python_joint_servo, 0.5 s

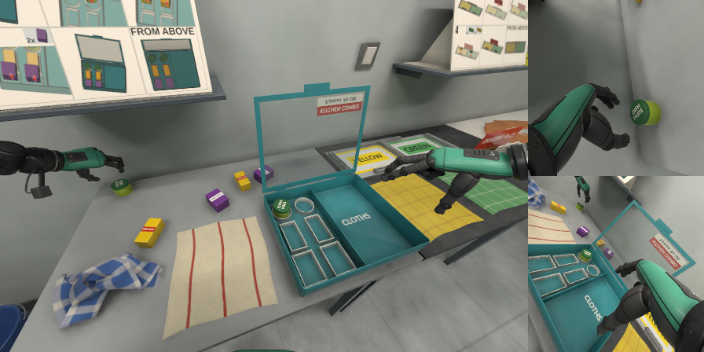R joints 74 105 -65 119 132 -48 -49, 421 -327 211, 16 20 -97, 63 74 25, 96, tips 15 -12 123, 23 106 124, 6 106 125, -10 40 66, -21 39 60. L joints 73 67 -68 52 126 -47 -97, 625 552 90, 44 21 -87, -61 78 -12, 59, tips 15 -9 124, 23 -84 125, 6 -84 125, -10 -41 66, -22 -39 60. Torso joints 232. Base. Head 0 33. Camera 150 1 491, 76 0 -66, 0 -100 0
right.servo_j([1.290, 1.826, -1.140, 2.071, 2.312, -0.845, -0.860])
right.gripper.move(0.096)
right.move_thumb(0.015, -0.012, 0.123)
right.move_index(0.023, 0.106, 0.124)
right.move_middle(0.006, 0.106, 0.125)
right.move_ring(-0.010, 0.040, 0.066)
right.move_little(-0.021, 0.039, 0.060)
left.servo_j([1.272, 1.167, -1.192, 0.899, 2.197, -0.826, -1.688])
left.gripper.move(0.059)
left.move_thumb(0.015, -0.009, 0.124)
left.move_index(0.023, -0.084, 0.125)
left.move_middle(0.006, -0.084, 0.125)
left.move_ring(-0.010, -0.041, 0.066)
left.move_little(-0.022, -0.039, 0.060)
torso.move(0.232)
base.move(0.000, 0.000, 0.000)
head.move(0.002, 0.575)

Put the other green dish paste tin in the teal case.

right.servo_j([1.290, 1.827, -1.141, 2.072, 2.313, -0.844, -0.860])
left.servo_j([1.255, 1.150, -1.182, 0.868, 2.209, -0.831, -1.720])
left.gripper.move(0.060)
left.move_little(-0.021, -0.040, 0.059)
